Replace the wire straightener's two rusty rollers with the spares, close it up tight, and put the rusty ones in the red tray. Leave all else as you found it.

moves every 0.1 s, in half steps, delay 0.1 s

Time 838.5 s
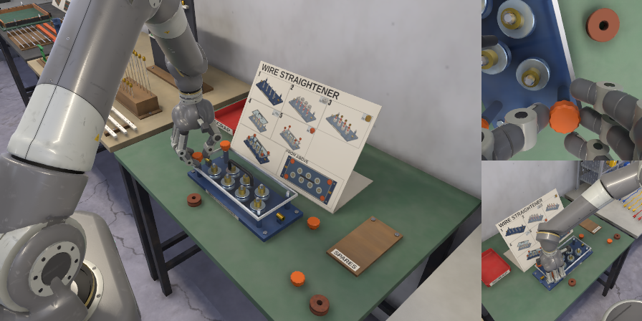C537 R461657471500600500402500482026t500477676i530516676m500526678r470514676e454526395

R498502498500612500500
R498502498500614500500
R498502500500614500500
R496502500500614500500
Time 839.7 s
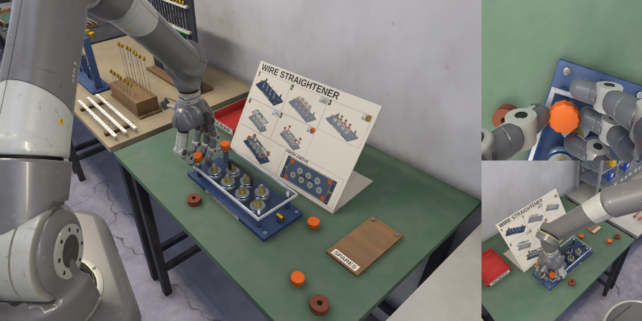C537 R460657471499600500574501567026t500476676i530516676m500526678r470514676e429526401

R500502504500614498500
R502502504500614500500e451518515
R502502502500614500500
R502502502500612500500
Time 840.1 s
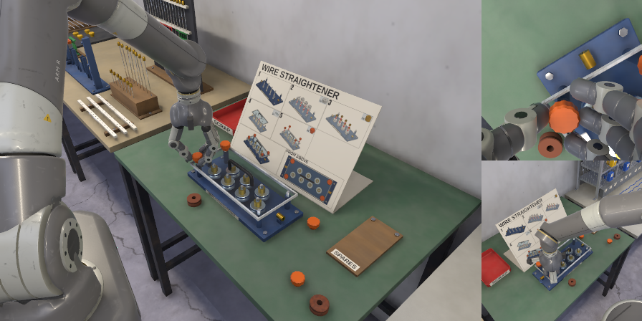C537 R460657471500600500599500487026t500476676i530516676m500526678r470514676e419529404

R504502502500614500500
R504502502500614500500
R504502500500612498500
R504502500500614498500
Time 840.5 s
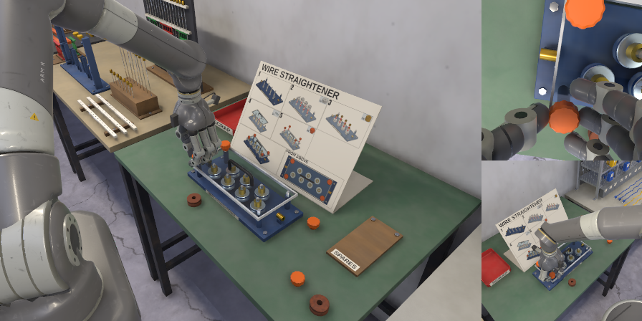C537 R460657471500600500555500416026t500476676i530516676m500526678r470514676e409534407

R504502500500614500500e449538515
R504502498500614500500
R502502498500614500500
R502502498500614500500
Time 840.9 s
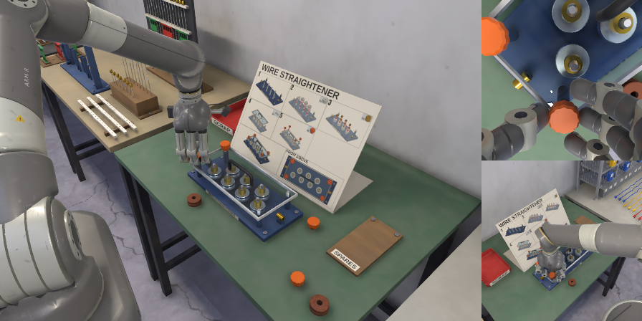C537 R461657471500600500471500404026t500476676i530516676m500526678r470514676e399542410

R502502498500614500500
R502502498500608500500
R500502498500570500500
R500502500500526500500
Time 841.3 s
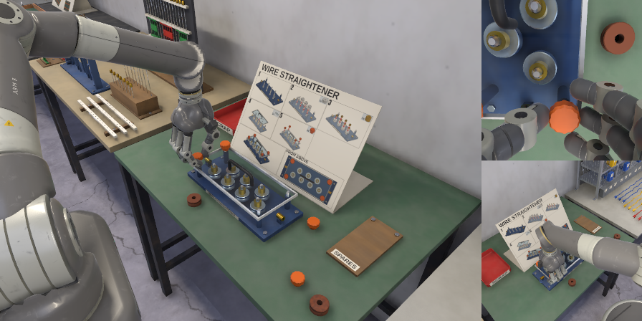C537 R461657471500600500415500447026t500476676i530516676m500526678r470514676e392551412

hold
hold
Rt500506498m500494498
R500502500500496498500t500501500m500499500
R500502500500488498500t500499500i500501500m500501500r500501500
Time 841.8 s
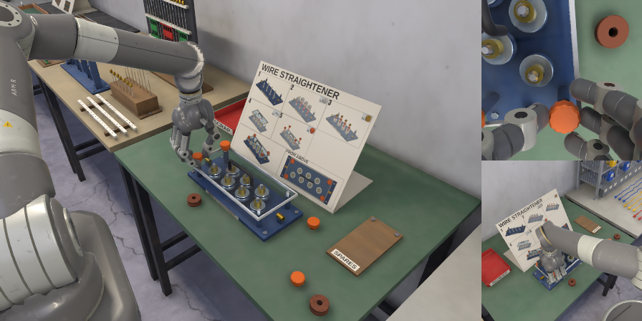C537 R461657471500600500414500449027t500476676i530516676m500527678r470514676e392551412

R500502498500474500500t500497500i500503500m500502500r500503500
R500502498500438500500t500496500i500505500m500503500r500505500
R498500500500404500500t500492500i500510501m500507500r500511501
R498498500500388500500t500492499i500510501m500505500r500512501
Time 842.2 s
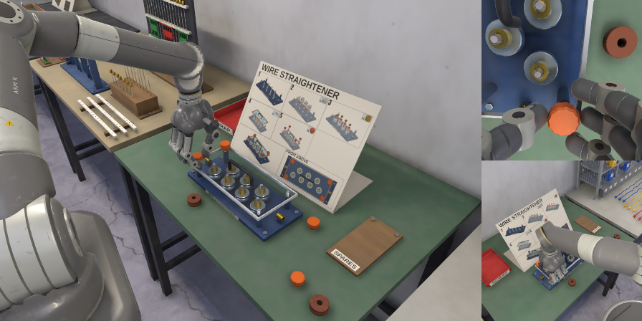C537 R461658471500600500437500422033t500473676i530519676m500529678r470517676e396545410

R500498500500386500500t500495500i500509502m500501500r500510502
R500498498500384500500m500498500r500506501
R498498500500384500500r500504501
R498498500500386500500e541470488
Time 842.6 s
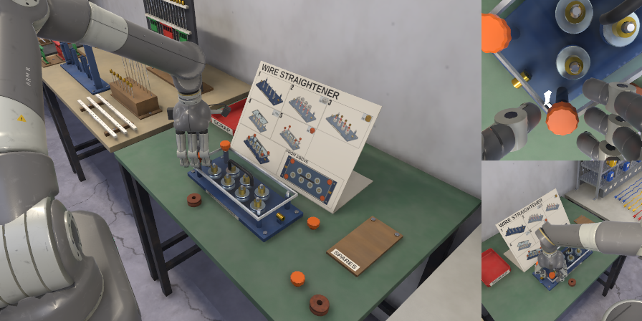C537 R461658471500600500520500402041t500467676i530529678m500532678r470529678e406536407

R500498500500386500500i500501500m500499500
R500500498500386500500
R502498500500386502500
R500498500500386502500
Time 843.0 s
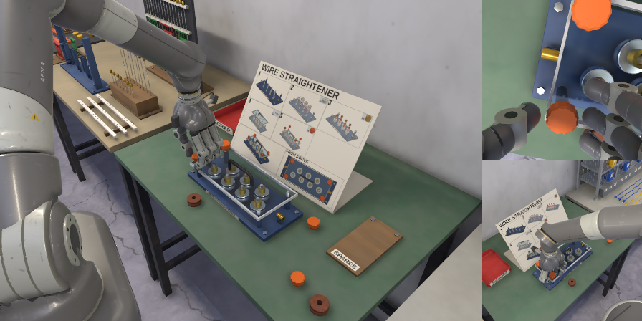C537 R460658471500600500588500453040t500467676i530530678m500531678r470530678e416530405

R500500500500386500500
R500500500500386500500
R500498500500386500500e539488490
R502498500500386500500
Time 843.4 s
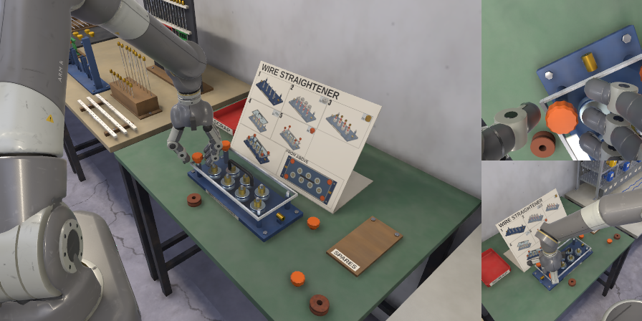C537 R461657471500600500592500538040t500467676i530530678m500531678r470530678e426527402

R500500498500386500500
R500500500500384502500
R500500498498386502500
R500500500500386500500
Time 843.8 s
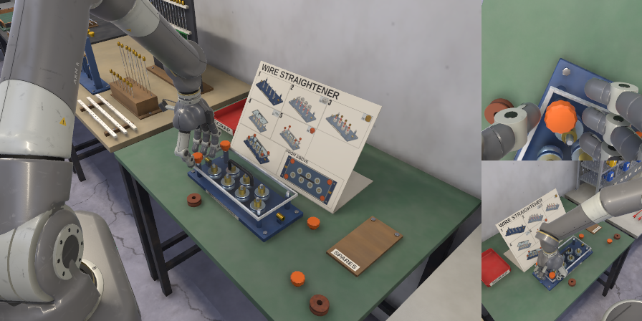C537 R461657471500600500528500596040t500467676i530530678m500531678r470530678e436525399

R500500500500386500500e533498491
R500500498500386500500
R500500500500386500500
R500498500500388500500
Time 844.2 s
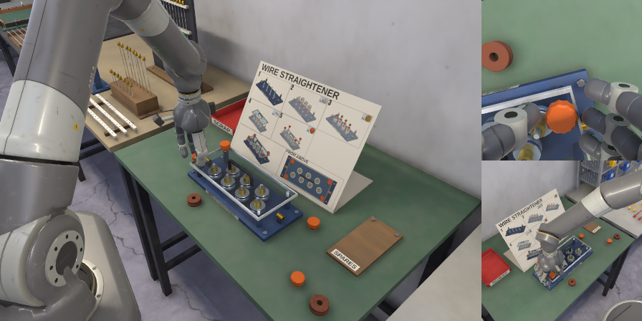C537 R460658471500600500444500583040t500467676i530530678m500531678r470530678e444525397

R500498500500390500500
R500500500500390500500
R500500500500392502500
R502500500500392502500e531506493
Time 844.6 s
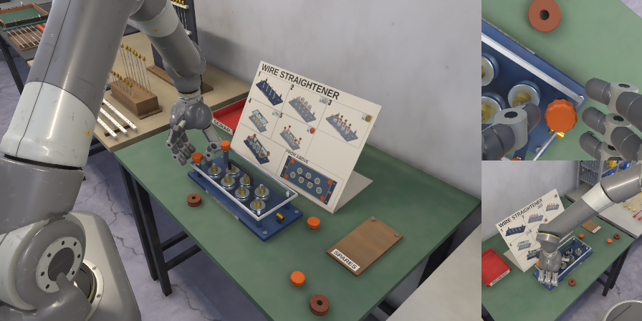C537 R460657471500600500401500513040t500467676i530530678m500531678r470530678e453525395

R502500498500390500500
R498500498500390500500
R500500500500392500500
R502500502500422500500
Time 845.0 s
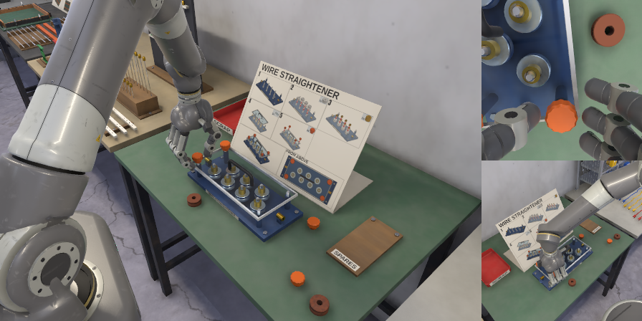C537 R460657471500600500425500434040t500467676i530530678m500531678r470530678e460527393

R500500500500466500500
R498500500500492500500
hold
Rt500502500i500499500m500499500r500499500
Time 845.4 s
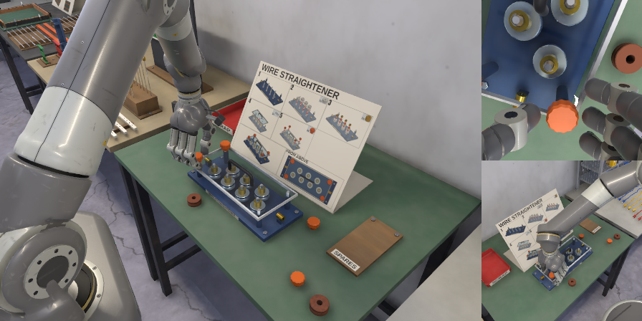C537 R461657471500600500444500417040t500467676i530530678m500531678r470530678e461528393

Rt500510500i500490500m500490500r500491500
Rt500503500i500498500m500499500r500499500
Rt500506498i500496499m500497499r500497499
Rt500506500i500494500m500499500r500495500
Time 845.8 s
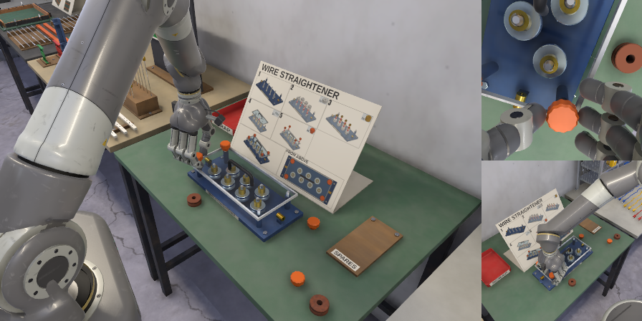C537 R461657471500600500444500417031t500472676i530526678m500527678r470527678e461528393

Rt500505500i500495500m500499500r500495500
Rt500499500i500495500m500501500
Rt500501500i500499500m500499500r500499500
Rt500506498i500498499m500496499r500498499
R500500498t500511497i500496499m500494499r500496499
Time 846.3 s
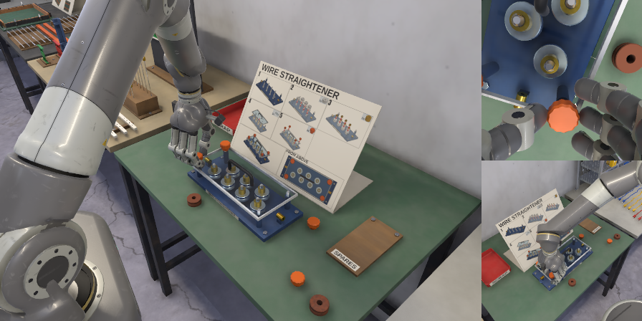C537 R461657471500600500444500417029t500474676i530520678m500527678r470522678e461528393

Rt500513495i500495498m500493498r500495498
R500500498500520500500t500512496
R500500498500550500500t500512496i500497499m500492498r500497499
R498500496500576500500
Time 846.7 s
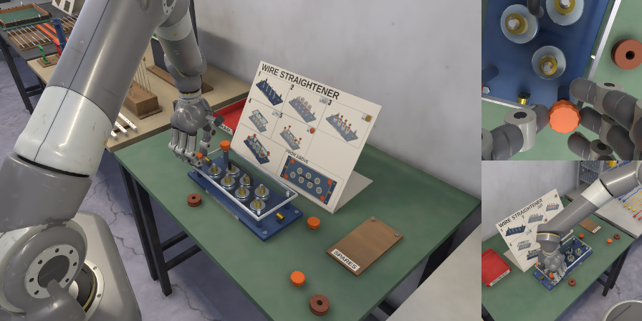C537 R461657471500600500430500429027t500476675i530516676m500527678r470517676e460527394

R498500496500596500500
R498500496500608500500
R496500498500612500500e459492510
R496500498500612500500
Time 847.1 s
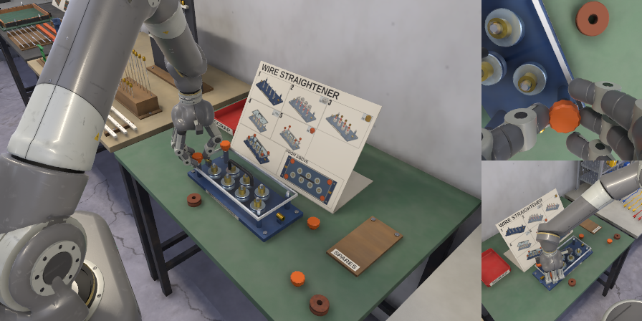C537 R461657471500600500400500498026t500477675i530515676m500527678r470516676e453526395

R496500498500612500500
R496500500500614500500
R496500502500614500500
R496498502500612500500
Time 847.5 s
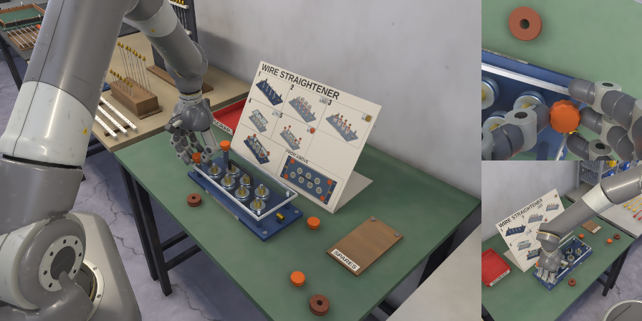C537 R461658471500600500434500575026t500477675i530515676m500527678r470516676e445525397

R496498502500612500500e455500513
R496500504500612500500
R498500504500614498500
R498498504500614500500
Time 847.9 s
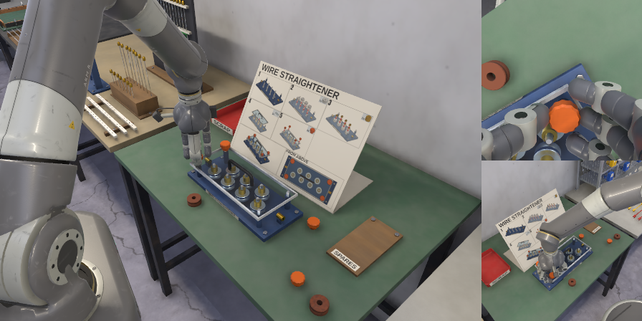C537 R461658470500600500513500599026t500477675i530515676m500527678r470516676e436525399

R501500506500614500500
R501500506500612500500
R502498504500612498500
R502500504500612498500e449512513
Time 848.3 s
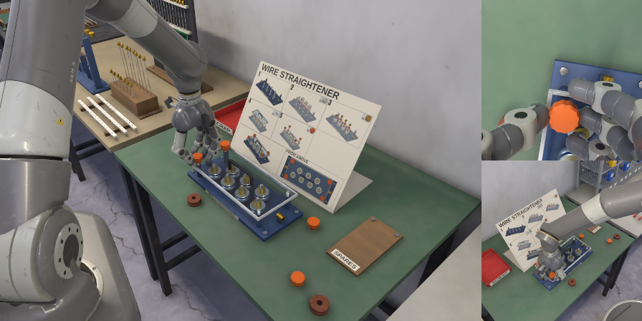C537 R460658471499600500583501555026t500477676i530515676m500526678r470516676e428526401

R502500504500614498500
R504498504500614500500
R504498502500614500500t500510497
R506500501500614498500
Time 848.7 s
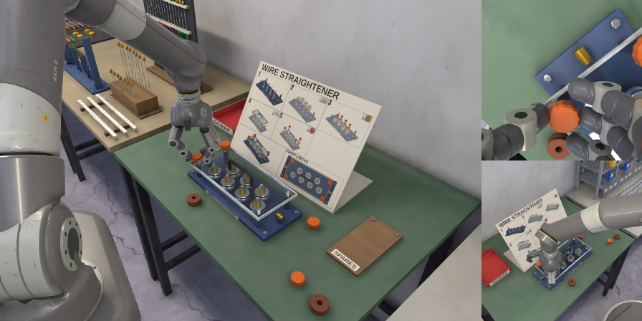C537 R460658471499600500596501473026t500477676i530515676m500527678r470516676e418530404

R506500499500614498500
R506500499500612498500
R506500497500614500500e449532513
R504500498500614500500
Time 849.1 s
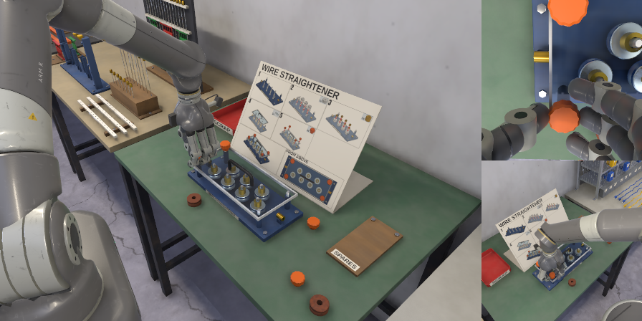C537 R460658471499600500542500409027t500476676i530515676m500526678r470516676e408535407

R504500498500612498500t500511496
R504500496500612498500
R502500496500614500500
R502500496500614500500
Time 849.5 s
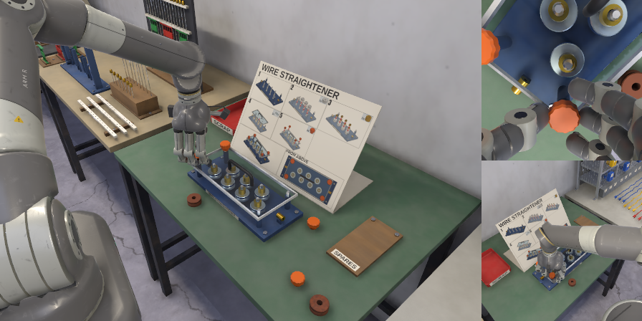C537 R461658471500600500459500409026t500476676i530515676m500526678r470516676e398543410

R502500496500614500500
R500498496500588500500
R500498496498542500500
hold
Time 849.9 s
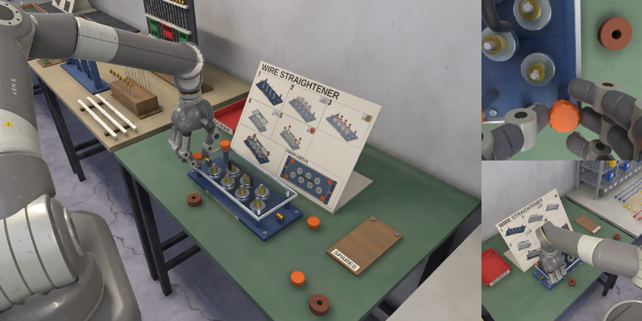C537 R461658471500600500414500449026t500476676i530515676m500526678r470516676e392551412

hold
R500498498
hold
Rm500491497
Ri500499500m500490497
Rt500509497m500492498
R498498498t500504499i500499500m500497499
Rt500499500i500501500m500501500
R498500496500492500500t500498500i500503500m500502500r500502500
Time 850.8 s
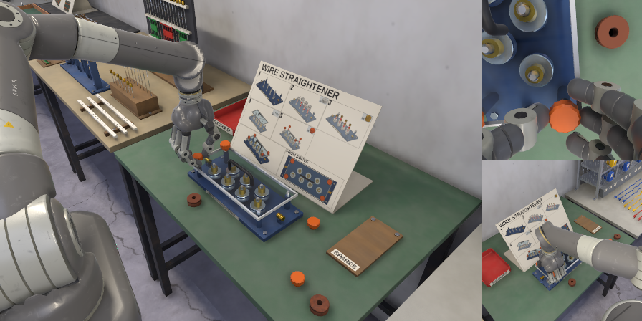C537 R461658471500600500414499449028t500476676i530514676m500527678r470516676e392551412

R498500498500480500500t500497500i500505500m500503500r500504500
R498500498500446500500t500497500i500505500m500504500r500505500
R498500500500408500500t500493500i500512501m500506500r500510501
R500498500500388500500t500493500i500511502m500502500r500510502
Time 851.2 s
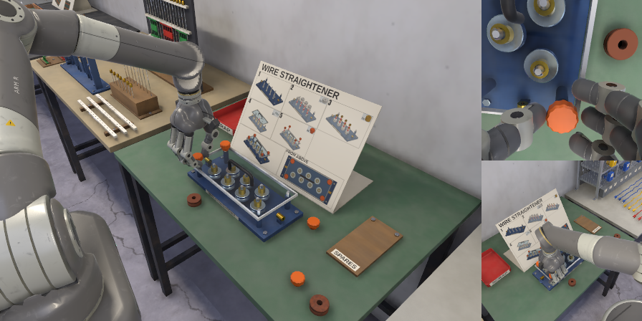C537 R460658471500600499442499419037t500471676i530520676m500531678r470521676e396546410

R502498500502384500500i500509502m500499500
R500498500500386502500t500498500i500505501r500505501
R500498500500386500500
R500500500500386500500i500502500
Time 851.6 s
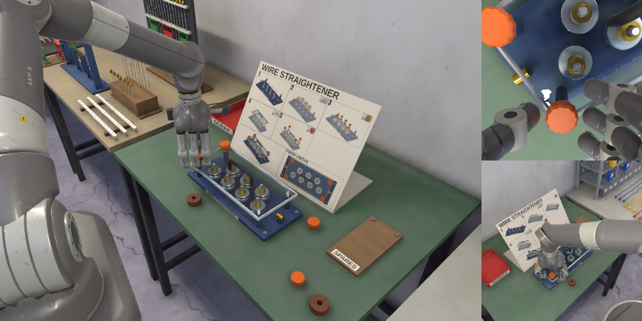C537 R461658471500600500527500404041t500466676i530529678m500531678r470530678e406536407

R500500498500386500500
R500498500500386502500
R500498500500386502500e543478488
R500498500500386500500
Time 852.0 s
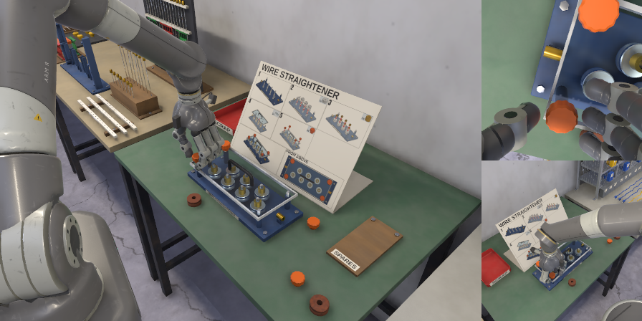C537 R461658471500600500591500459041t500466676i530530678m500531678r470530678e416530405

R500500498500386500500
R500500500500386502500
R502500500500386502500
R500498500500386500500
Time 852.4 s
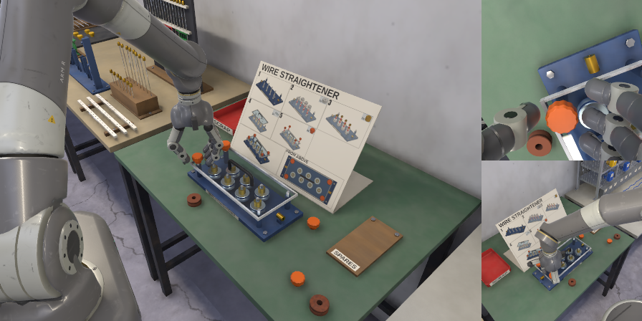C537 R461658471500600500590500544041t500466676i530531678m500530678r470530678e426527402

R500500498500386500500
R500500500500386502500
R502500500500386502500e537494490
R500500500500386500500
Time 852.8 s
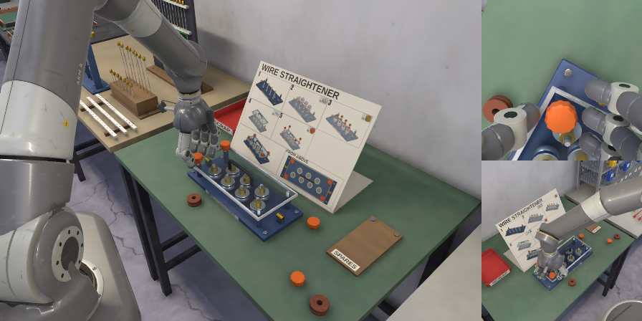C537 R461658471500600500523500597041t500466676i530531678m500530678r470530678e436525400

R498500498500384500500
R500500498500384500500
R502500500500386500500
R500498500500388500500
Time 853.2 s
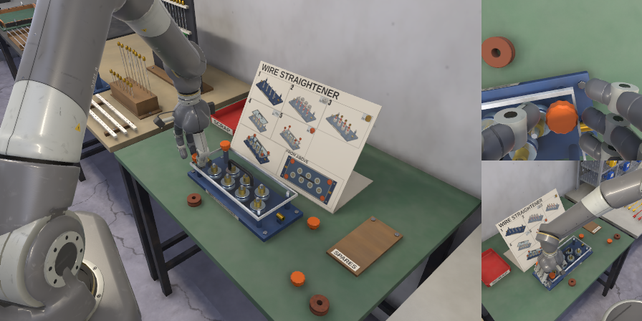C537 R460658471500600500439500579041t500466676i530531678m500530678r470530678e444525397

R500498500500390500500
R502500500500390502500
R500500500500392502500e531506493
R500500500500392500500
